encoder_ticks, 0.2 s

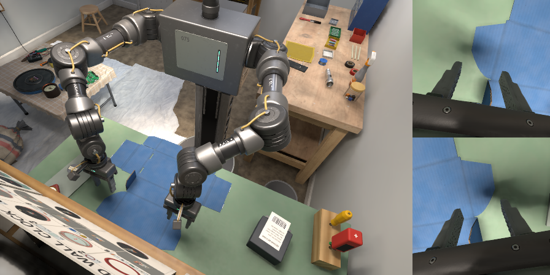R joints 94 15 -111 72 -63 2 -32, 659 -148 108, 21 7 -98, 1 -100 -7, 60. L joints 97 16 -115 73 -59 5 -31, 662 162 109, 21 -7 -97, -2 -100 7, 60. Torso joints 765. Base. Camera 879 313 922, -58 -20 -79, -39 92 5
3123,2220,790,2866,1332,2071,1688,60,3147,2231,735,2880,1376,2100,1694,60,765,0,0,2048

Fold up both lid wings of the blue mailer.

3082,2196,772,2787,1365,2077,1650,60,3103,2200,718,2795,1406,2110,1655,60,765,0,0,2048
